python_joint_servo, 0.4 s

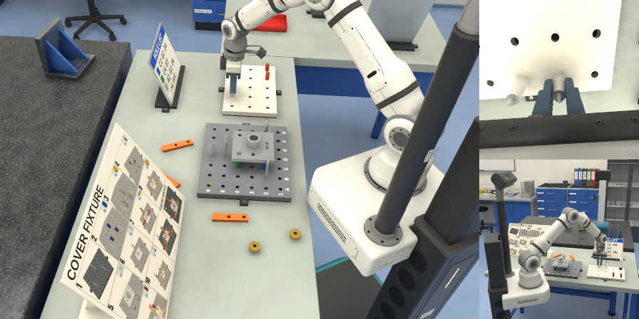R joints -19 47 86 0 46 -43, 639 202 905, 0 0 -100, -89 46 0, 15. Torso joints 543. Base. Camera -497 772 1816, 63 -34 -70, -44 -90 4
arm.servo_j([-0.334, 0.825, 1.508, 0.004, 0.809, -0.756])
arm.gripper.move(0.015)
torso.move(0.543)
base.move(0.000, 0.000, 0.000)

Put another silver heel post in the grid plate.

arm.servo_j([-0.334, 0.789, 1.502, 0.005, 0.852, -0.757])
arm.gripper.move(0.008)
